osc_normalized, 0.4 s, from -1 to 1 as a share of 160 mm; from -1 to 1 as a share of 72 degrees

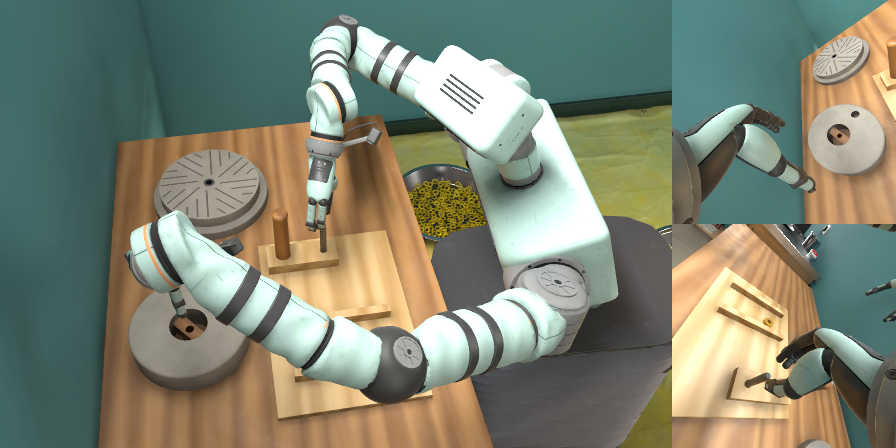R 448 -40 123, 0 0 -100, 38 93 0, 27, tips 13 19 105, 18 59 105, 4 59 105. L 685 198 256, 0 0 -100, -60 80 0, 80, tips 13 7 104, 18 -86 105, 3 -85 105. Base. Camera 501 785 1012, -6 -67 -74, -100 9 0

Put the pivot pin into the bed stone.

[0.000, 0.001, -0.193, 0.000, 0.000, 0.000, 0.50, 0.001, -0.005, 0.005, 0.000, -0.005, 0.000, 0.000, -0.005, 0.000, 0.000, 0.000, 0.000, 0.000, 0.000, 0.000, -0.98, 0.000, 0.000, 0.000, 0.000, 0.000, 0.000, 0.000, 0.000, 0.000, 0.000, 0.000, 0.000]
